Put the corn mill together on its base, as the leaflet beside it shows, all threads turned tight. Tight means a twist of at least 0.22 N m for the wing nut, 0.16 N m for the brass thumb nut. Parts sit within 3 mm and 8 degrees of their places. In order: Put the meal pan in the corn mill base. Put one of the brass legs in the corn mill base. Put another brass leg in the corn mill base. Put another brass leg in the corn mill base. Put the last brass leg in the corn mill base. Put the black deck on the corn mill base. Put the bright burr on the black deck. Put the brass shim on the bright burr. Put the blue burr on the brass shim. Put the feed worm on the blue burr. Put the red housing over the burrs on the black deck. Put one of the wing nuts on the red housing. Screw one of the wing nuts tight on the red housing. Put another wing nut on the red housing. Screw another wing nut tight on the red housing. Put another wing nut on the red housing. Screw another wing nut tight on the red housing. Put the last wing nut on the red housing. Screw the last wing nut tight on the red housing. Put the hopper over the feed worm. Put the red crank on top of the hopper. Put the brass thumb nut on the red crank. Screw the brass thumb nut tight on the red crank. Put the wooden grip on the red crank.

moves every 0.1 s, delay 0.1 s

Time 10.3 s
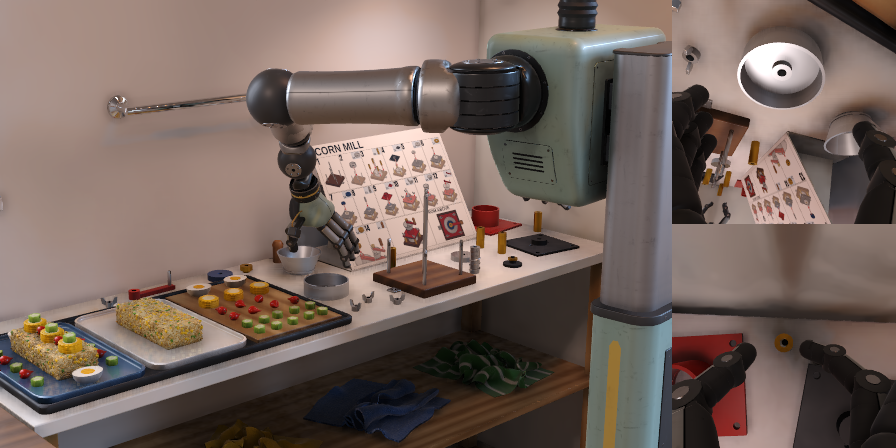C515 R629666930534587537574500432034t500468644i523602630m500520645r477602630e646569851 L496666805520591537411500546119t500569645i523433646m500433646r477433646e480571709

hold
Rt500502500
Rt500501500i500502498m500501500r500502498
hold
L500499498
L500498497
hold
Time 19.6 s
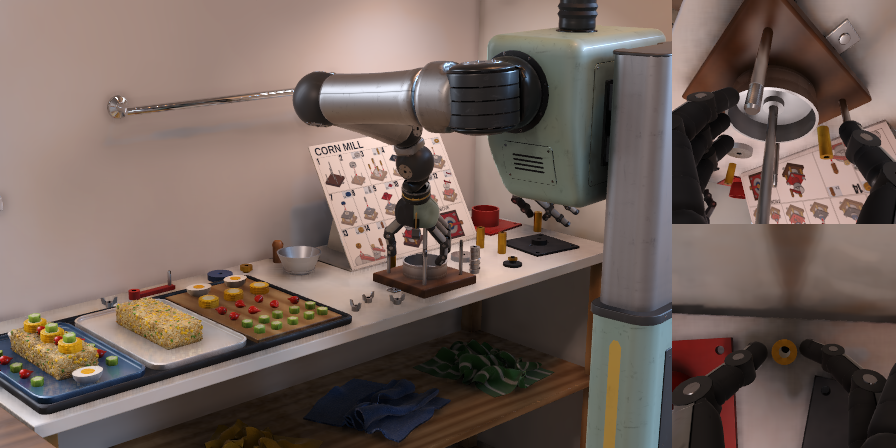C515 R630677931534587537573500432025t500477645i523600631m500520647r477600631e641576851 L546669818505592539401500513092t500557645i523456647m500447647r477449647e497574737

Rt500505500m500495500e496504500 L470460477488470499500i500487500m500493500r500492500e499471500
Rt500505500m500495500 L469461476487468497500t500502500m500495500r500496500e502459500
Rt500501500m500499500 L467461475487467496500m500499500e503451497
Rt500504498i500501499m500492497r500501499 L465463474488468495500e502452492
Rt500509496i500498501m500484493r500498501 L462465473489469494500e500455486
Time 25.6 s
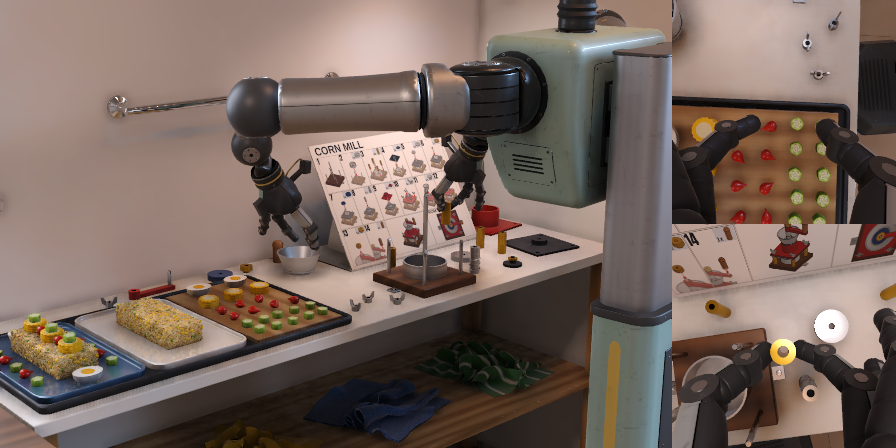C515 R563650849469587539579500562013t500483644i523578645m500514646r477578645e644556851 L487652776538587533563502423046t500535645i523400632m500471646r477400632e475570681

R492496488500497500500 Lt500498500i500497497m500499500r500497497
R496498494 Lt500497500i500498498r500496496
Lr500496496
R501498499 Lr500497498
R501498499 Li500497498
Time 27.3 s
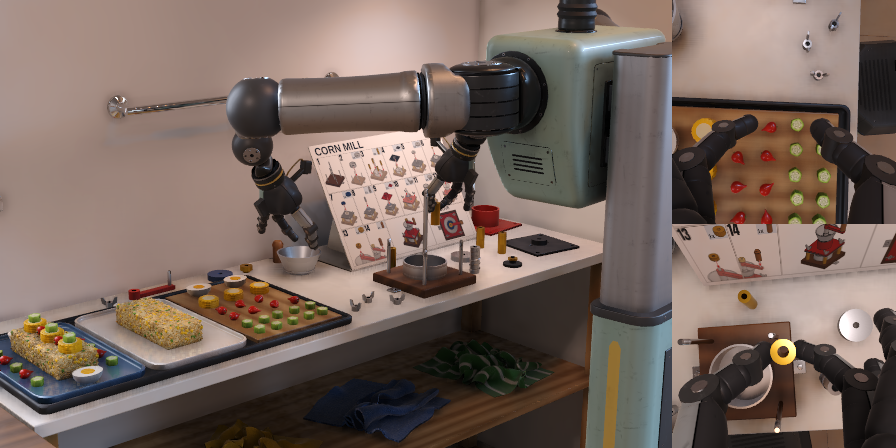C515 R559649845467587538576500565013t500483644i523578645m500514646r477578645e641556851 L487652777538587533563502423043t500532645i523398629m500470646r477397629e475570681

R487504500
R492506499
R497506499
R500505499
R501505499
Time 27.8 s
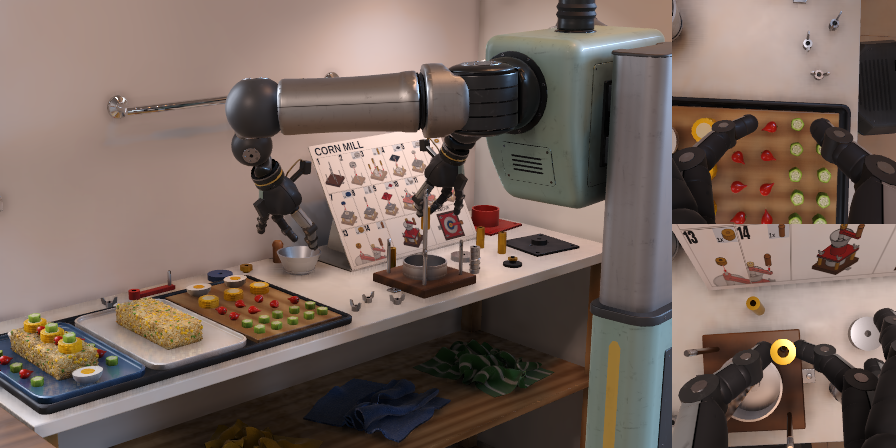C515 R553652845468587539575499566013t500483644i523578645m500514646r477578645e635557851 L487652777538587533563502423043t500532645i523398629m500470646r477397629e475570681

R501505499
hold
hold
hold
R501512500
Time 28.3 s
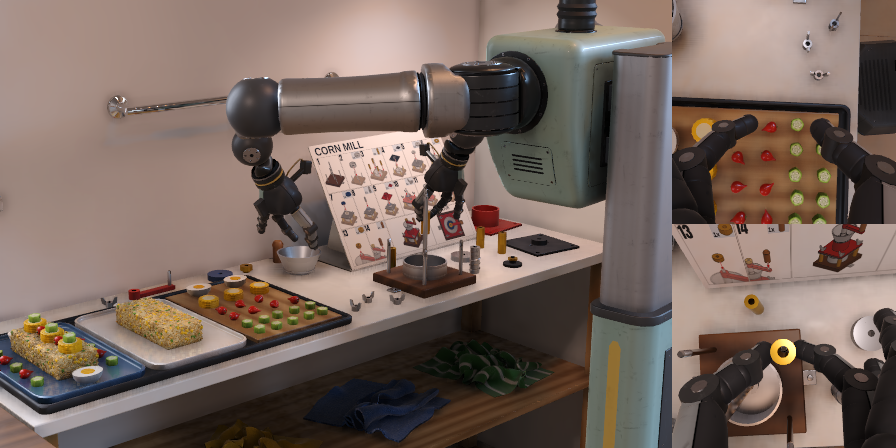C515 R553655845468587539575499566013t500483644i523578645m500514646r477578645e634559851 L487652777538587533563502423043t500532645i523398629m500470646r477397629e475570681

R501525500
R501531499e491515501
R501531499
R501524499
R501518498
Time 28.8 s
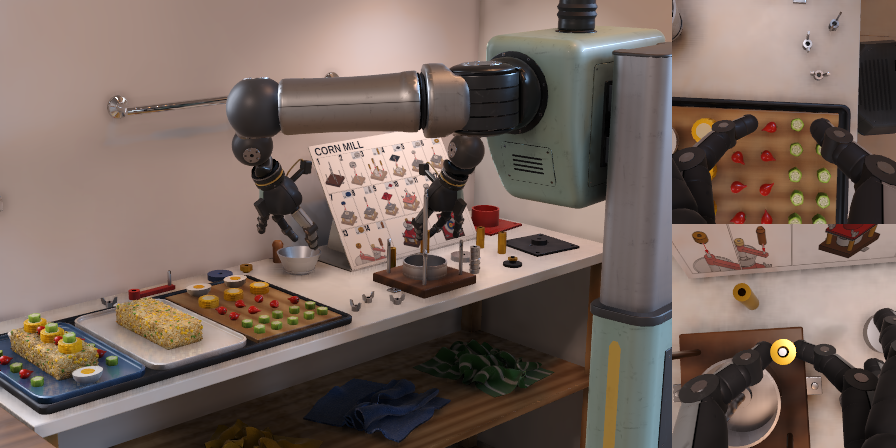C515 R553667846468587539576498566013t500483644i523578645m500514646r477578645e632565851 L487652777538587533563502423043t500532645i523398629m500470646r477397629e475570681

R501508499
hold
hold
hold
Rt500506498m500490496
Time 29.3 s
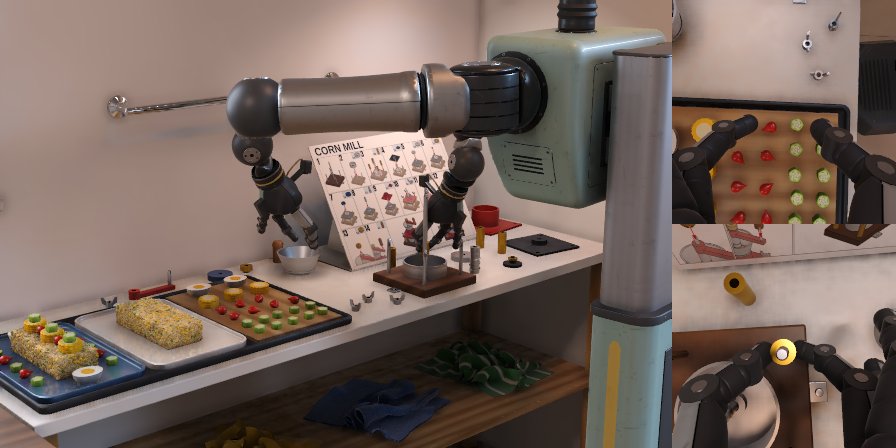C515 R553672845468586539575499566013t500483644i523578645m500514646r477578645e631568851 L487652777537587533563502423043t500532645i523398629m500470646r477397629e475570681

Rt500500501m500499500
Rt500499500m500501500
hold
Rt500499499m500500499
Rm500501500
Rt500495500i500502499m500505500r500502499
Rt500490500i500513493m500510500r500513493
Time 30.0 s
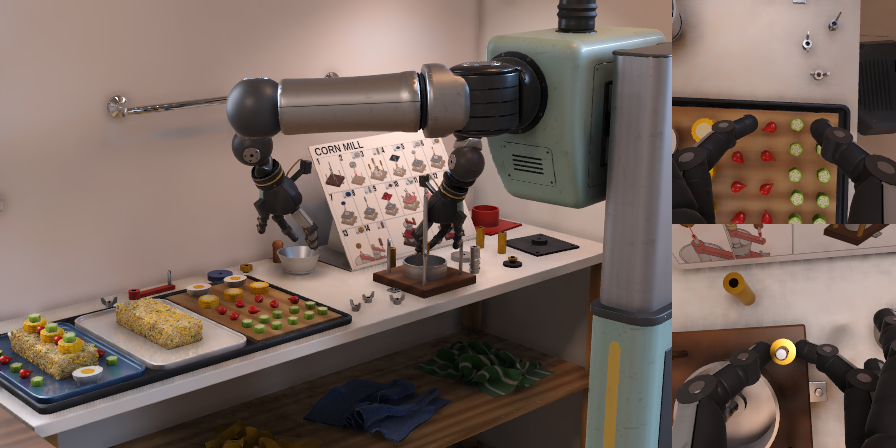C515 R553672845468586539575499566017t500481644i523578645m500516646r477578645e631568851 L487652777538587533563502423043t500532645i523398629m500470646r477397629e475570681

Rt500489500i500516491m500511500r500516491
Rt500493500i500518488r500518488
Ri500513491m500504500r500513491
Ri500509493r500509493
hold
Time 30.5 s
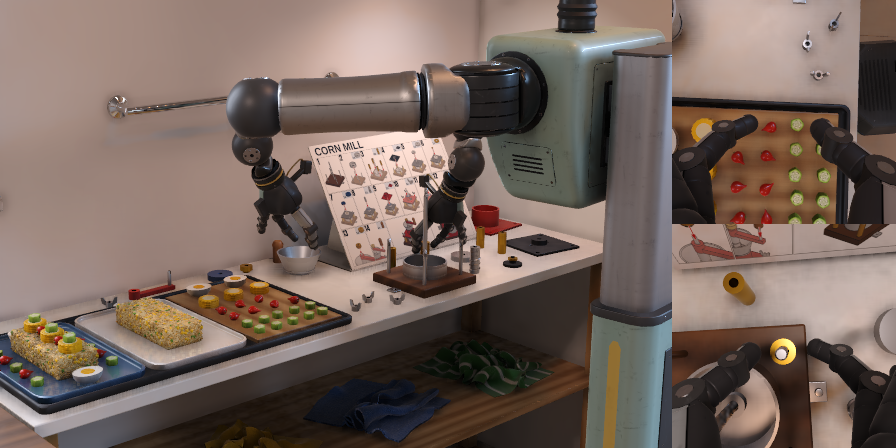C515 R553672845468586539575499566039t500471645i523597633m500528647r477597634e631568851 L487652777538587533563502423043t500532645i523398629m500470646r477397629e475570681

R501498499i500502498r500502498
R504491496500501500500
R509479491i500501499r500501499
R519475495498503498500
R533481507495506496500
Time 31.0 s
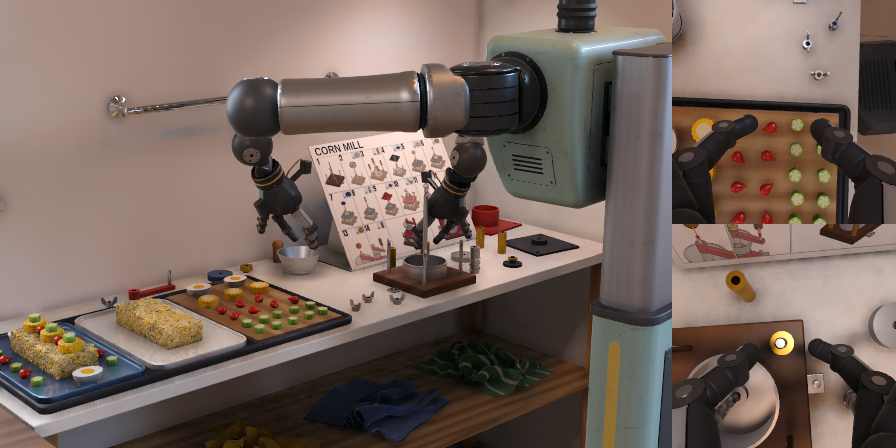C515 R555668844468587539576499565039t500471645i523602630m500528647r477602630e632566851 L487652777538587533563502423043t500532645i523398629m500470646r477397629e475570681

R541491520493509495500
R543501529492511495500
R540506534491511495500e536499497
R539504537491511495500e532497496
R539501538492509496500
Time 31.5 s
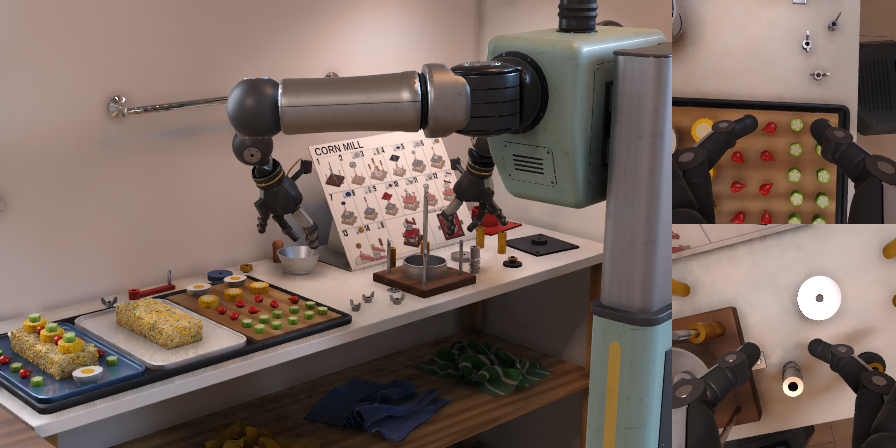C515 R576665855482593531586500552039t500471645i523603629m500528647r477603629e652562851 L487652777537587533563502423043t500532645i523398629m500470646r477397629e475570681

R539501538494507497500
R536500537497505498500
R533500535499502499500
R527500529
R520500521
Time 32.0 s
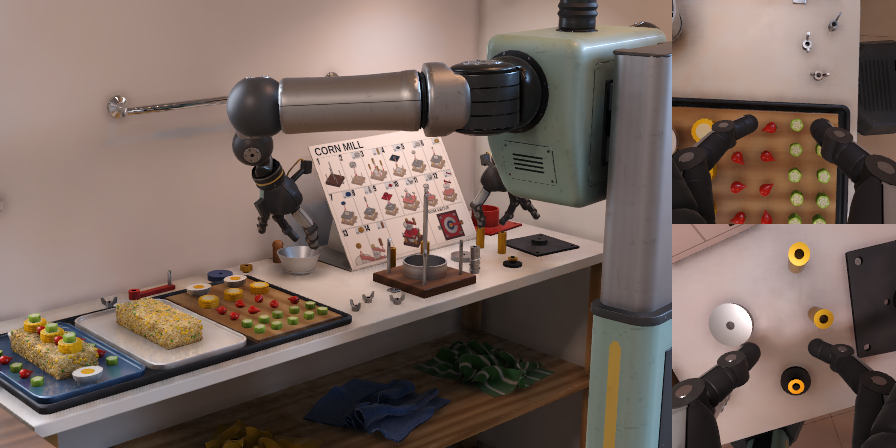C515 R596666876489597523591500542039t500471645i523603629m500528647r477603629e669563847 L487652777537587533563502423043t500532645i523398629m500470646r477397629e475570681

R511499512
R505499505
R502499501
hold
hold
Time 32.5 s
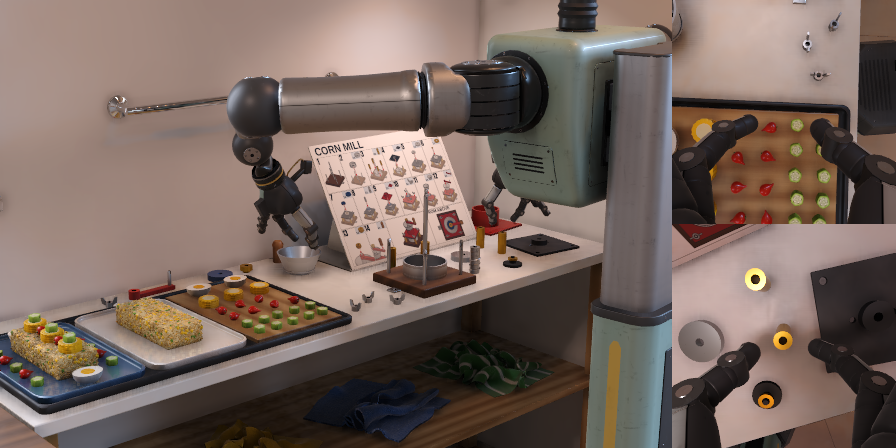C515 R602666883489597523591500542039t500471645i523603629m500528647r477603629e674564846 L487652777538587533563502423043t500532645i523398629m500470646r477397629e475570681

hold
hold
hold
R500498498
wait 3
R500512499t500503500m500497500
R499523499t500504500m500495500
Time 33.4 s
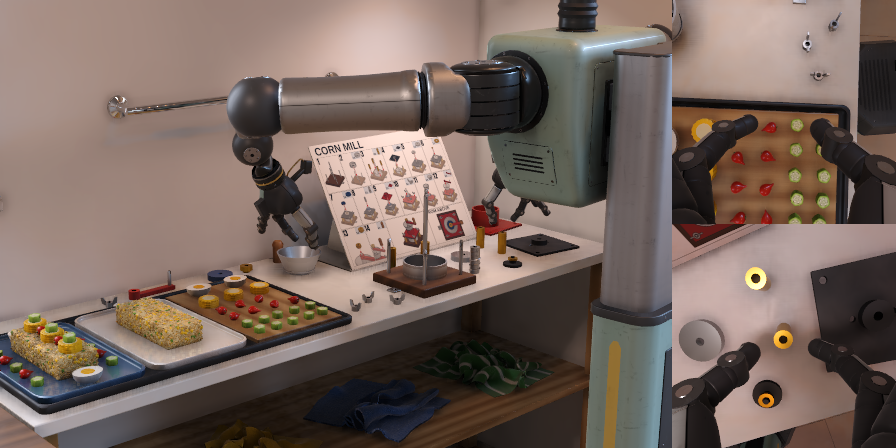C515 R602666883489597524591500542039t500471645i523603629m500528647r477603629e674564846 L487652777537587533563502423043t500532645i523398629m500470646r477397629e475570681

R499524499t500504500
R500517499t500504500m500495500
R501509498t500504500m500495500
Rt500504500m500495500
Rt500504500m500495500
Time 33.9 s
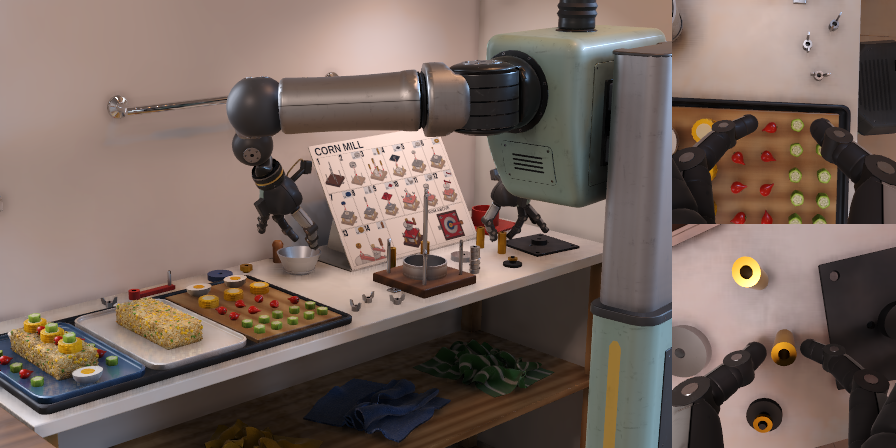C515 R602677883490597523591500542027t500476645i523603629m500521647r477603629e670567847 L487652777537587533563502423043t500532645i523398629m500470646r477397629e475570681

Rt500504500m500495500
Rt500504500m500495500
Rt500504500m500495500
Rt500504500m500495500
Rt500500501m500498499
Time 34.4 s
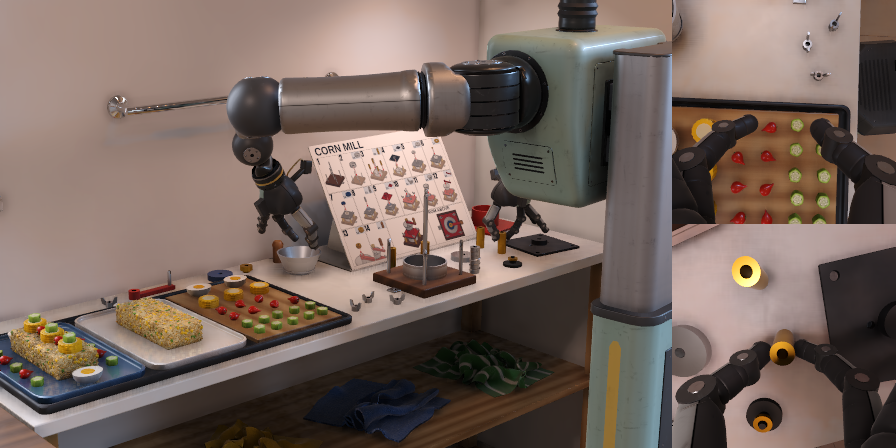C515 R602676883489597523591500542016t500481645i523603629m500515647r477603629e670567847 L487652777537587533563502423043t500532645i523398629m500470646r477397629e475570681

Rt500504498i500498502m500491496r500498502
Rt500509496i500494505m500484493r500494505
Rt500512495m500481492
Ri500494505r500494505
Rt500512496i500494505m500482492r500494505
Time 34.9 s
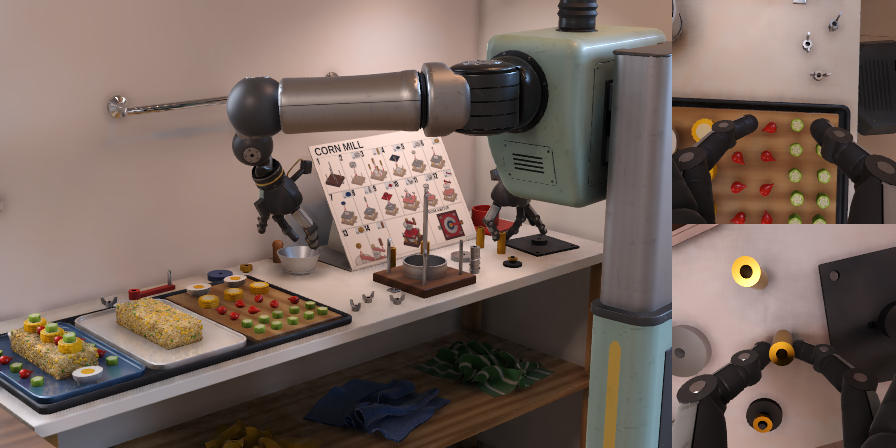C515 R602677883489597523591500542013t500482644i523598633m500513646r477597633e670567847 L487652777538587533563502423043t500532645i523398629m500470646r477397629e475570681

Ri500494505r500494505
Ri500493505r500493505
hold
hold
R499486496t500512495i500498501r500498501
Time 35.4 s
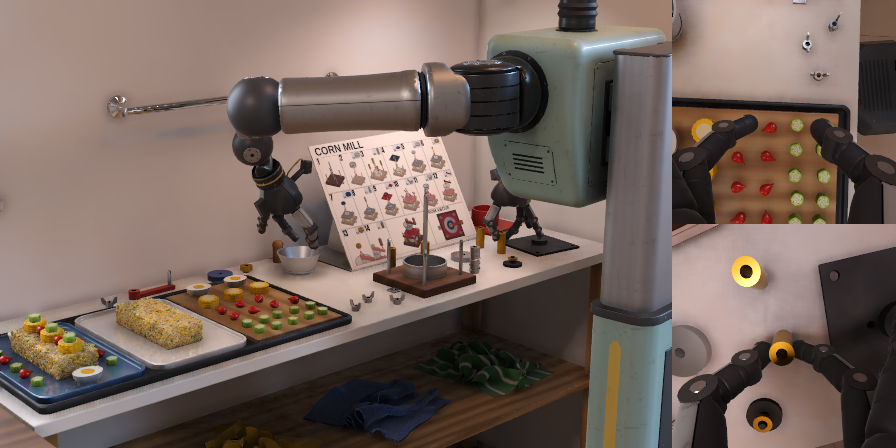C515 R602677883489597523591500542013t500482645i523589640m500513646r477589640e670567847 L487652777537587533563502423043t500532645i523398629m500470646r477397629e475570681

R496472490
R491466479i500497501r500497501
R486467469i500496502r500497502
R484468464i500496502r500496502
R482470461500499500500i500495503r500496502
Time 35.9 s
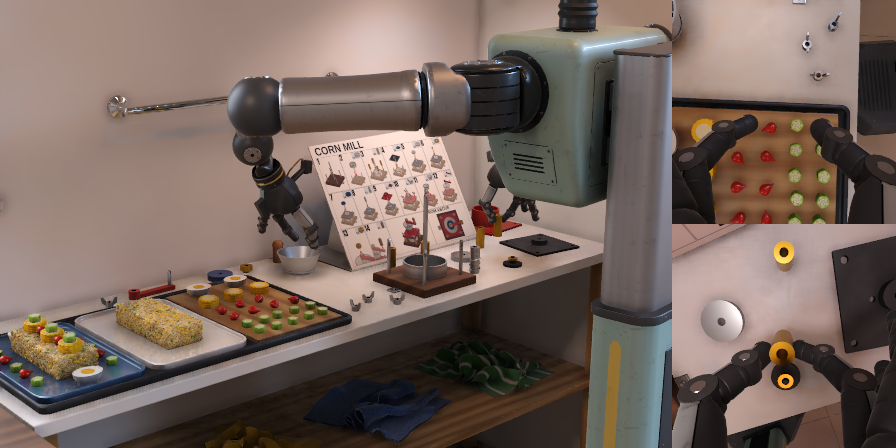C515 R597662873489597524591500542013t500483644i523585642m500513646r477586642e673564846 L487652777537587533563502423043t500532645i523398629m500470646r477397629e475570681

R481474459
R482479458r500497501
R481484457
R479488455r500497501e464487508
R479492454500499500500e455480506
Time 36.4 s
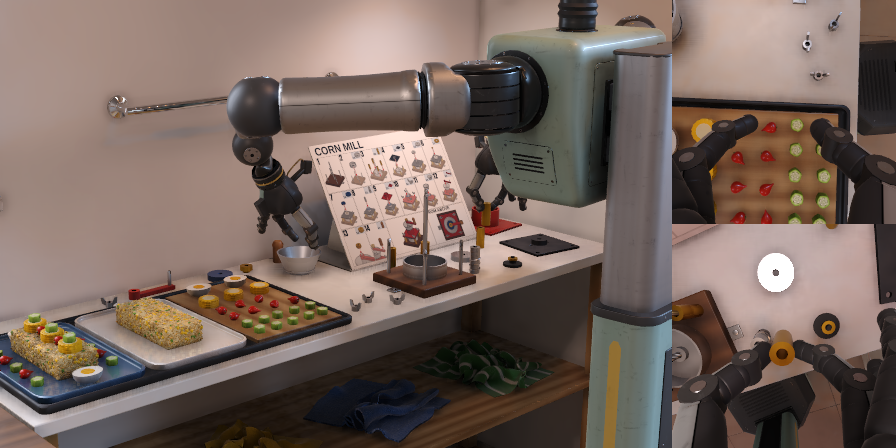C515 R586651850489596524591500542013t500483644i523580645m500513646r477580644e664560848 L487652777537587533563502423043t500532645i523398629m500470646r477397629e475570681

R480494455e453480504
R482497459e453481501
R485499465e455483498
R490499475
R494499484
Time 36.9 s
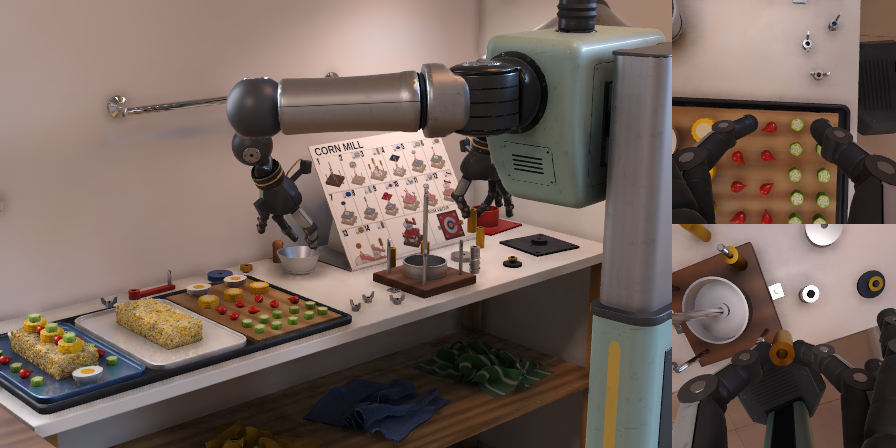C515 R576649828489596524590500543013t500483644i523580645m500513646r477578645e639549850 L487652777538587533563502423043t500532645i523398629m500470646r477397629e475570681

R498500491499499500500
R499500496
R500499498
hold
hold
hold
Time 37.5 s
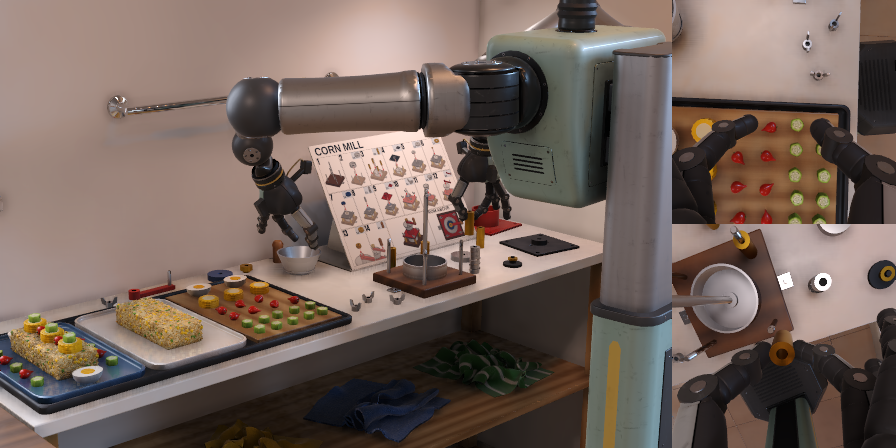C515 R575649825489597523590500544013t500483644i523580645m500513646r477578645e634548849 L487652777538587533563502423043t500532645i523398629m500470646r477397629e475570681

hold
hold
R501499500
hold
R501499500
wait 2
R495501499
R490503498501501500500
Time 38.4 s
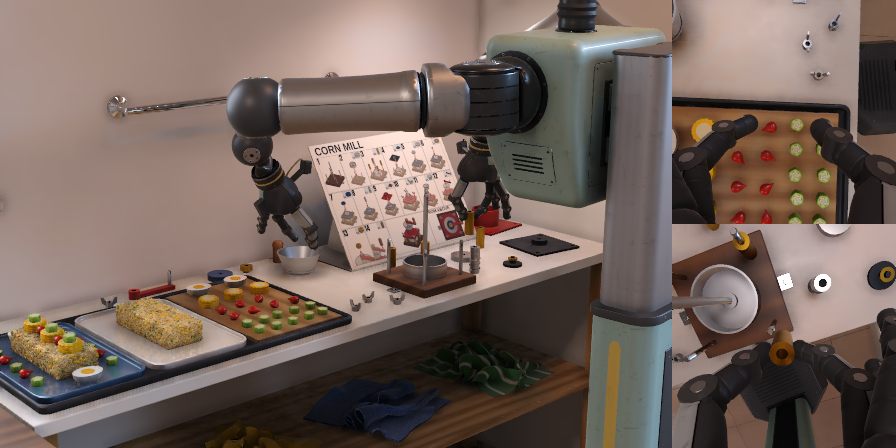C515 R575649825488597523590500544013t500483644i523580645m500513646r477578645e635549850 L487652777538587533563502423043t500532645i523398629m500470646r477397629e475570681

R491504498
R495505498
R498505499
R500505500
R501505499
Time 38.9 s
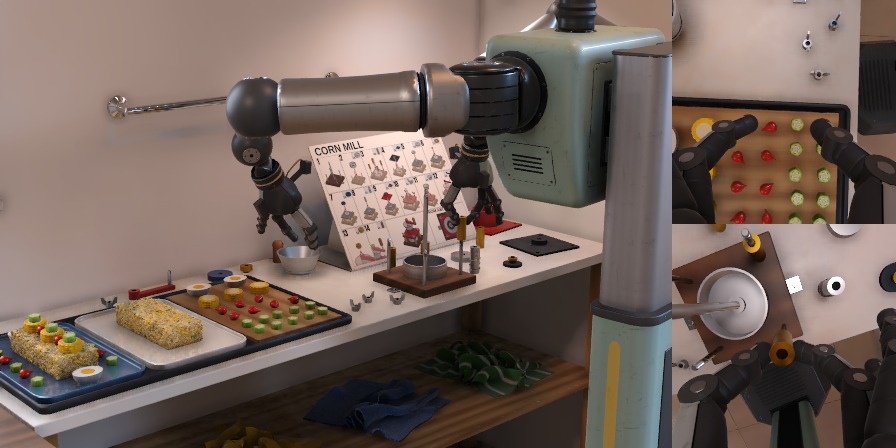C515 R571652825489596524590500543013t500483644i523580645m500513646r477578645e629550849 L487652777538587533563502423043t500532645i523398629m500470646r477397629e475570681

R502505499
R501503499
hold
hold
hold
R501512500
